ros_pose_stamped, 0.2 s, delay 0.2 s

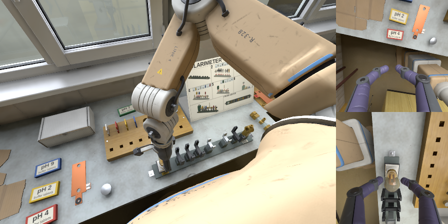R 253 -145 125, 1 0 -100, 96 -27 1, 40, tips 0 -29 146, 0 28 147. L 274 330 248, -2 0 -100, 0 -100 0, 14, tips 0 16 146, 0 -15 147. Base. Head -35 51. Camera 79 -42 650, 51 -36 -78, -58 -82 0
right_pose: {position: {x: 0.2534, y: -0.1445, z: 0.1253}, orientation: {x: 0.798, y: 0.603, z: 0.005, w: 0.004}}
right_gripper: {position: 0.0399}
right_thumb: {thumb_x: 0.0000, thumb_y: -0.0286, thumb_z: 0.1462}
right_index: {index_x: 0.0000, index_y: 0.0279, index_z: 0.1466}
left_pose: {position: {x: 0.2742, y: 0.3297, z: 0.2476}, orientation: {x: 1.000, y: -0.001, z: -0.008, w: 0.001}}
left_gripper: {position: 0.0141}
left_thumb: {thumb_x: 0.0000, thumb_y: 0.0157, thumb_z: 0.1462}
left_index: {index_x: 0.0000, index_y: -0.0150, index_z: 0.1465}
base: {forward: 0.0000, left: 0.0000, turn_left: 0.000}
head: {pan: -0.616, tilt: 0.894}

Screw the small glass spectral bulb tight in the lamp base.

right_pose: {position: {x: 0.2536, y: -0.1447, z: 0.1255}, orientation: {x: 0.799, y: 0.601, z: 0.005, w: 0.004}}
right_gripper: {position: 0.0286}
right_thumb: {thumb_x: 0.0000, thumb_y: -0.0225, thumb_z: 0.1462}
right_index: {index_x: 0.0000, index_y: 0.0229, index_z: 0.1466}
left_pose: {position: {x: 0.2742, y: 0.3295, z: 0.2476}, orientation: {x: 1.000, y: -0.001, z: -0.008, w: 0.001}}
left_gripper: {position: 0.0146}
left_thumb: {thumb_x: 0.0000, thumb_y: 0.0159, thumb_z: 0.1462}
left_index: {index_x: 0.0000, index_y: -0.0154, index_z: 0.1466}
base: {forward: 0.0000, left: -0.0001, turn_left: 0.000}
